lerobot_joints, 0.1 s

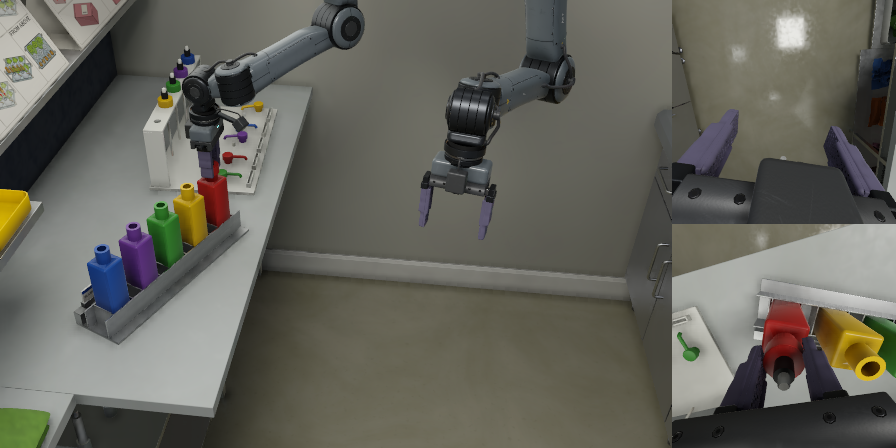R joints 1 -8 8 84 54 -79 -7, 391 -300 199, 0 0 -100, 82 57 0, 39. L joints -18 3 9 124 20 -98 -2, 343 352 359, 16 7 -99, 42 -91 0, 94. Torso joints 776. Base. Camera 1275 989 1183, -57 -57 -60, -71 70 1
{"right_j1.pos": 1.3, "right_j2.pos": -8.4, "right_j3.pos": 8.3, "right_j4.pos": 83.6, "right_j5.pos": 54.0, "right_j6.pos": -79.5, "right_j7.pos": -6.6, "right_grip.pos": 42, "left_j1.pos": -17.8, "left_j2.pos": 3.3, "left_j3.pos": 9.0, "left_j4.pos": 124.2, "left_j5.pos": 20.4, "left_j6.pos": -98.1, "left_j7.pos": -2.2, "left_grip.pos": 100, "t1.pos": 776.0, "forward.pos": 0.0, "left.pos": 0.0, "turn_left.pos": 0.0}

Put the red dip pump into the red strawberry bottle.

{"right_j1.pos": 3.9, "right_j2.pos": -11.8, "right_j3.pos": 12.3, "right_j4.pos": 81.5, "right_j5.pos": 61.2, "right_j6.pos": -75.9, "right_j7.pos": 8.5, "right_grip.pos": 31, "left_j1.pos": -17.8, "left_j2.pos": 3.2, "left_j3.pos": 9.1, "left_j4.pos": 124.2, "left_j5.pos": 20.4, "left_j6.pos": -98.1, "left_j7.pos": -2.2, "left_grip.pos": 100, "t1.pos": 776.4, "forward.pos": 0.0, "left.pos": -0.1, "turn_left.pos": 0.0}
